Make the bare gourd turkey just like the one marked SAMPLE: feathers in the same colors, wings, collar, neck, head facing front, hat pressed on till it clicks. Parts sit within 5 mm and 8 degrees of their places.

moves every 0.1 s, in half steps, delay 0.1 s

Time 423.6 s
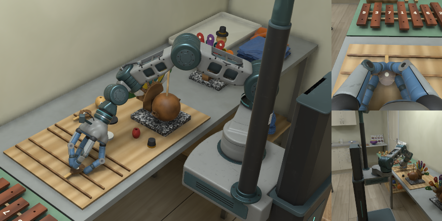C535 R444773558456568441472552581033t500490658i510500659m500541658r459500657e528689604

Rt500504497m500493498
hold
Ri494500496
hold
Rt500503499
Rt500503499
Rt500503498
Rt500503498i495500497
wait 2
R502484499502498499500t500502498e506498498
R502464499503496503500
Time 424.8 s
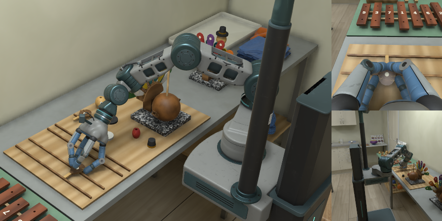C535 R444772558456568441472552581033t500490657i511500658m500541658r460500658e529688604

R509458501512486510500
R518466502525472516500t500502499i496500498
R527472505533462520500
R537472508534460522500
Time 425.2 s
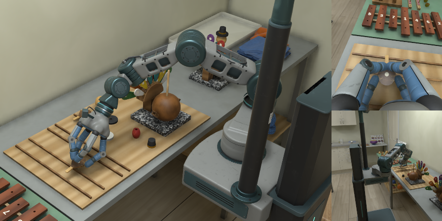C535 R446765558458571444457539581033t500489657i511500657m500541658r459500658e533682602

R543472512533460520500
R547470513533458520500t500502499
R548470514532456518500e541472489
R547472519531456516500
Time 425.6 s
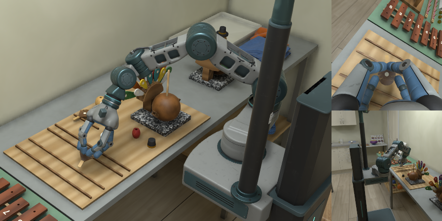C535 R455759561462578450429511570033t500489657i511500657m500541658r459500658e542675600

R549472523531456516500
R547472523530454517500i497500498e535456498
R548474525529454515500t500501499e532460499
R545474530528454513500e529460502
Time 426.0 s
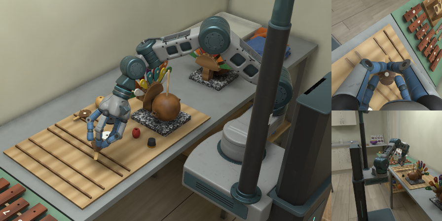C535 R466753566467584456411487543033t500489657i511500657m500541658r459500658e551667599

R544474533528452511500e529464504
R542476534528452511500
R541476536528452511500
R541476536527450509500
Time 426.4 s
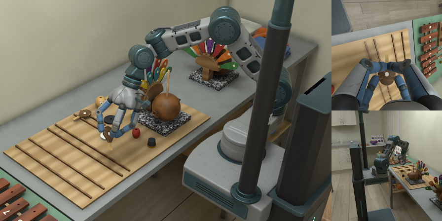C535 R475748573472589463404472506033t500489657i511500657m500541658r459500658e558660599

R537478542526450507500i497500498
R534480545524450508500
R534480545524450506500
R532482546524448506500
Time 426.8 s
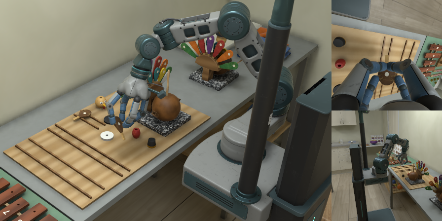C535 R483743583478593471412468466033t500489657i511500657m500541658r459500658e564656600

R529484549523448504500
R527488552522448503500e515498501
R526488552520448503500e513502502
R525490551520446501500t500501499
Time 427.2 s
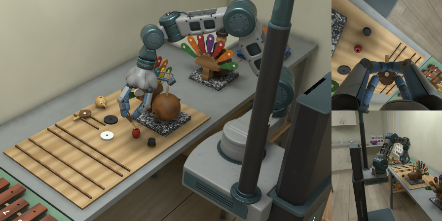C535 R489740592483596478430472434033t500489656i511500657m500541658r459500658e567655600

R522494554520446501500
R521498556519446499500
R521504556516446498500
R518508555516446498500
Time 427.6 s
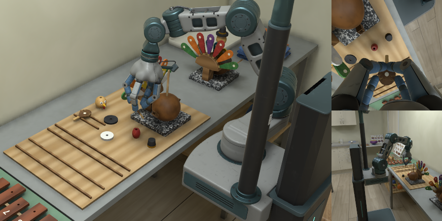C535 R495739605490599486466484407033t500489656i511500657m500541658r459500658e568655602

R517518553516446498500
R521526552516446496500
R522532543513458495500
R517532530508476497500
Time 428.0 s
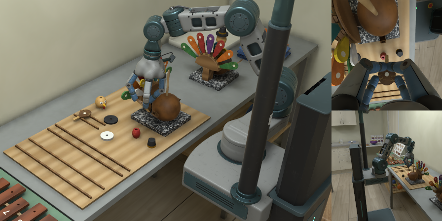C535 R499743617496600494504494400033t500489656i511500657m500541658r459500658e568656603

R512524515504490499500e501510496
R505510507
hold
hold
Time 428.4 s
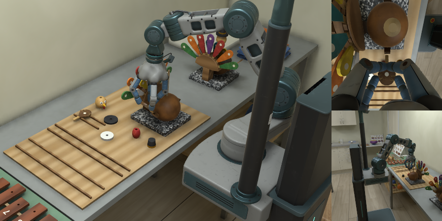C535 R501747620497600496512496401033t500489656i511500657m500541658r459500658e568657603

hold
hold
hold
hold
hold
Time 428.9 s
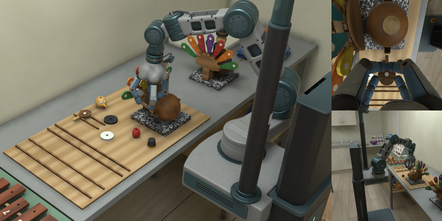C535 R501747620497600496511496401033t500489656i511500657m500541658r459500658e568657603

hold
R503500501
R506502500502500499500
R507504502
R503506503502500499500
R504506505
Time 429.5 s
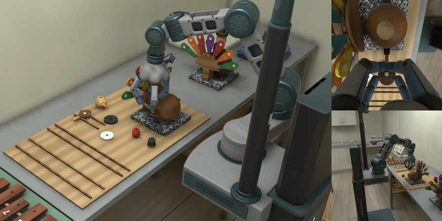C535 R502748620497600497511497401033t500489656i511500657m500541658r459500658e568657602

R503506503
R503506503
R504508505
R504508505
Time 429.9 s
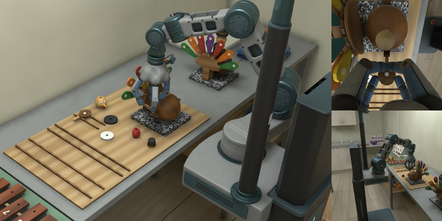C535 R503750621497600497511498401033t500489656i511500657m500541658r459500658e568657602

R504506505
R504506505
R504508505
R504508505
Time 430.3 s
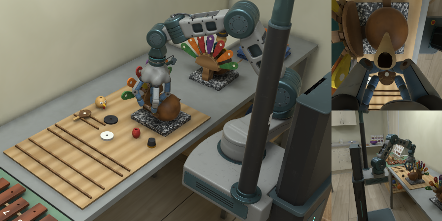C535 R503751622497600497511498401033t500489656i511500657m500541658r459500658e568658603

R504506505
R504506505
R504508505
R503506503
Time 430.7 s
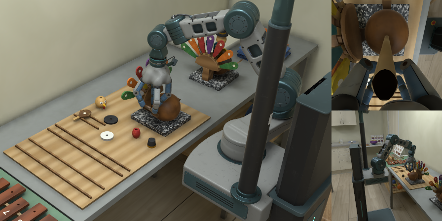C535 R504753623497600497511498401033t500489656i511500657m500541658r459500658e568658603

hold
hold
hold
hold
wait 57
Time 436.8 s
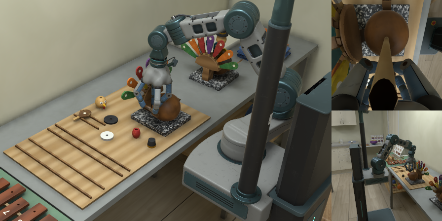C535 R504753623497600497511498401034t500489656i511500657m500541658r459500658e568658603

hold
Rt500496501i502500500m500495499r504500499
R501500502500502500500t500480503i520500503m500500499r500500499
Rt500465502i536500502m500505500r495500500
R500500500t500465500i537500500m500506500r494500500
R497496497t500478498i525500498m500506500
R493488492500498500500t500492499i511500498m500503500
